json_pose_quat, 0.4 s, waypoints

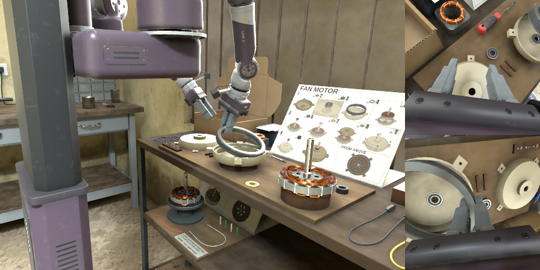R 417 58 128, -3 36 -93, -7 93 36, 14. L 491 246 139, 39 -51 -77, -79 -61 1, 53. Base. Camera -242 -705 352, 57 78 -24, 81 -59 1
{"right": {"position": [0.417, 0.058, 0.128], "rotation": [0.006, 0.037, -0.983, -0.182], "gripper": 0.014}, "left": {"position": [0.491, 0.246, 0.139], "rotation": [0.154, 0.843, -0.414, 0.306], "gripper": 0.053}, "base": [0.000, 0.000, 0.000]}

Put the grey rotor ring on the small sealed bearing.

{"right": {"position": [0.416, 0.069, 0.100], "rotation": [0.001, 0.037, -0.996, -0.080], "gripper": 0.000}, "left": {"position": [0.491, 0.246, 0.140]}}
